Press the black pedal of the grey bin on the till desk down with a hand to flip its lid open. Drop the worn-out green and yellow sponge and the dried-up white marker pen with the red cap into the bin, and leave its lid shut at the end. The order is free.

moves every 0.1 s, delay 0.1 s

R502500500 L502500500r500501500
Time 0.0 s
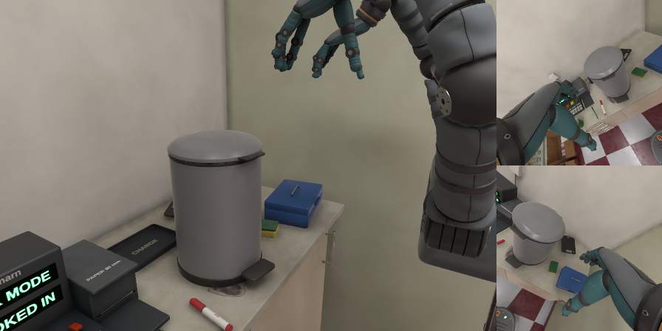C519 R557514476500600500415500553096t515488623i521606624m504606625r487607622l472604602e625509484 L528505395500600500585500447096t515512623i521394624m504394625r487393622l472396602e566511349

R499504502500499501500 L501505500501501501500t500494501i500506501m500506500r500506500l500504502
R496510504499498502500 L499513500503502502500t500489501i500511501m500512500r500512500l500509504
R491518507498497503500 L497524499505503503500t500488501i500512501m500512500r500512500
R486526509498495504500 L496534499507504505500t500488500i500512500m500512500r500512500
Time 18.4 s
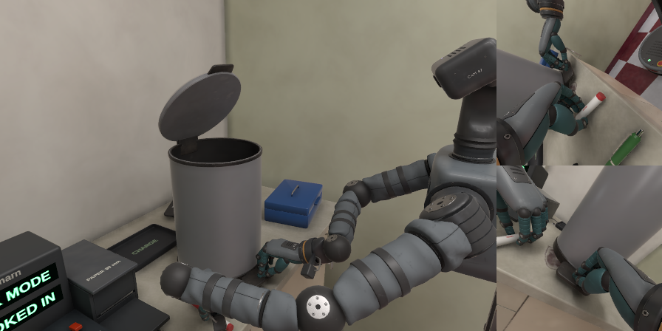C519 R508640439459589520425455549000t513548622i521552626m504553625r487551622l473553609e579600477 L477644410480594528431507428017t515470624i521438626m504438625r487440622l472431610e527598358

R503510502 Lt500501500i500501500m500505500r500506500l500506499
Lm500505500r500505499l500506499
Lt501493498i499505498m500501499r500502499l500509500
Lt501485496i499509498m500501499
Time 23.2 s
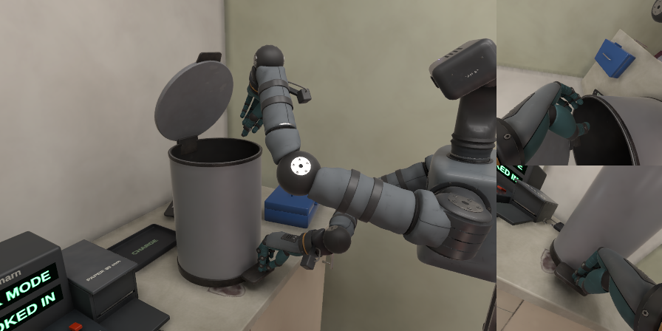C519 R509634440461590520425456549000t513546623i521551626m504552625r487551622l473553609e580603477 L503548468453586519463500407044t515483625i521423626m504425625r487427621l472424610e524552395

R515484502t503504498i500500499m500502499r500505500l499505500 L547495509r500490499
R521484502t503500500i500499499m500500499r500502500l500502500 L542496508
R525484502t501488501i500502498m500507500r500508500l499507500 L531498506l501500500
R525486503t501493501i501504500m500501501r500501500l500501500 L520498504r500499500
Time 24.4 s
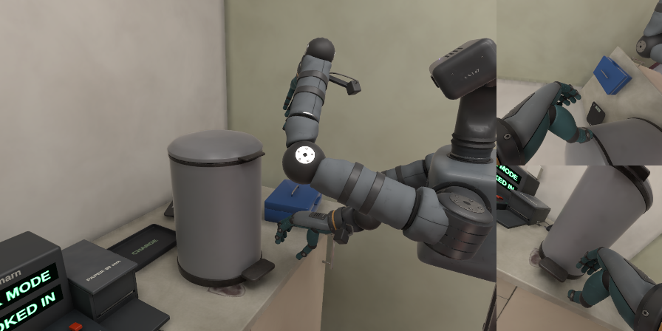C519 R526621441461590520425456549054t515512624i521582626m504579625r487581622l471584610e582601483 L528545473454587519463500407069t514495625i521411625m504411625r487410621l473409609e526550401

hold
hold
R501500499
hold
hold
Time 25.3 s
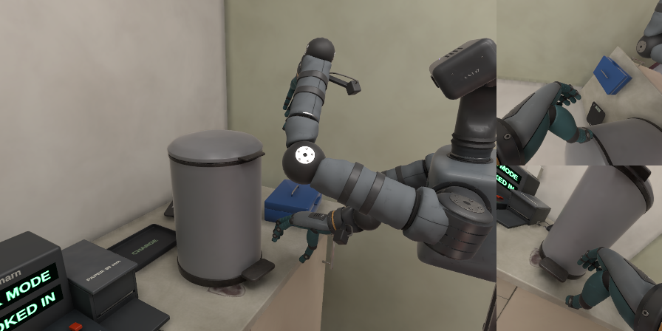C519 R525621441461590520425456549070t515504624i521589626m504590625r487590622l472591609e582601483 L528545473454587519463500407069t514495625i521411625m504411625r487410621l473409609e526550401

hold
hold
hold
hold
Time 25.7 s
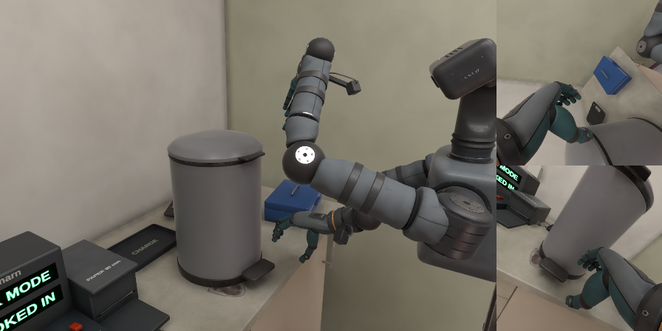C519 R525621441461590520425456549070t515504624i521589626m504590625r487590622l472591609e582601483 L528545473454587519463500407069t514495625i521411625m504411625r487410621l473409609e526550401

done
